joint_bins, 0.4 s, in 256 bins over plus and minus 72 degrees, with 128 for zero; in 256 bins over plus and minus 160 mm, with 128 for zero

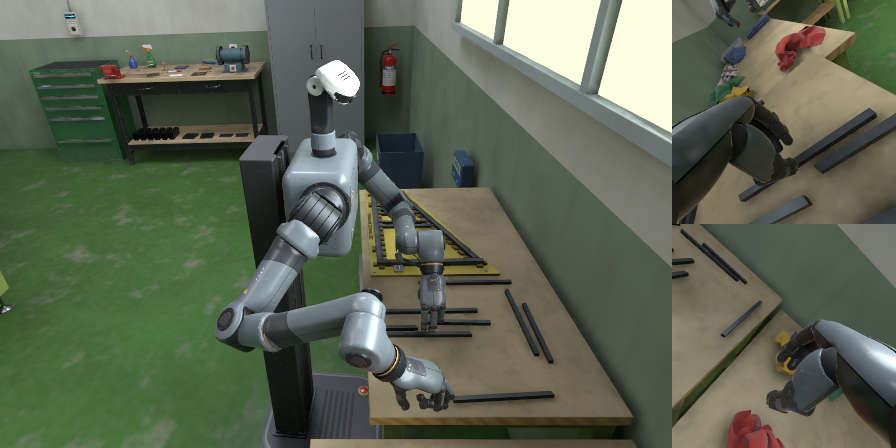R joints -37 35 54 133 78 -83 -21, 300 -518 176, 5 1 -100, 98 18 5, 41, tips 17 18 124, 26 76 125, 6 76 125, -13 41 66. L joints 34 22 -69 119 38 -63 3, 338 -160 49, 0 -6 -100, -9 99 -6, 18, tips 17 -29 124, 25 -64 124, 6 -64 125, -13 -40 66. Torso joints 707. Base. Camera 231 -1091 909, -12 85 -51, 99 12 -4

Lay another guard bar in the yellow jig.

128 128 128 128 128 128 128 110 128 128 128 128 128 128 128 128 128 128 128 128 128 128 128 127 128 129 128 49 128 128 128 128 128 128 128 128 128 128 128 128 128 128 128 128
